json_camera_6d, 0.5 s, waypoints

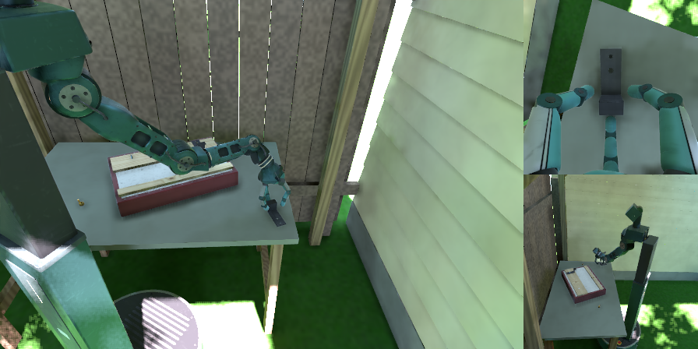R 41 108 1172, 6 93 37, -99 1 13, 59, tips 0 -37 153, 33 19 152, -33 19 152. Base. Camera 819, 5 -80 -59
{"arm": {"position": [0.041, 0.108, 1.172], "rotation": [-0.122, 0.374, -0.919, -0.991, 0.008, 0.135], "gripper": 0.059, "thumb": [0.000, -0.037, 0.153], "index": [0.033, 0.019, 0.152], "middle": [-0.033, 0.019, 0.152]}, "base": [0.000, 0.000, 0.000]}

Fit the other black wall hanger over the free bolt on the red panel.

{"arm": {"position": [0.042, 0.125, 1.177], "rotation": [-0.123, 0.376, -0.918, -0.991, 0.009, 0.137], "gripper": 0.043, "thumb": [0.000, -0.027, 0.153], "index": [0.026, 0.015, 0.152], "middle": [-0.026, 0.015, 0.152]}, "base": [0.000, 0.000, 0.000]}
